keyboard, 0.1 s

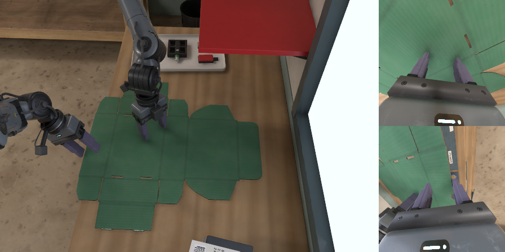R -298 909 660, 49 87 -3, -87 49 9, 51. L -110 917 742, 6 100 -7, 74 0 67, 60. Base. Camera 937, 0 77 64, 100 0 0

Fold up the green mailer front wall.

R> a1 f4 w1 L> f3
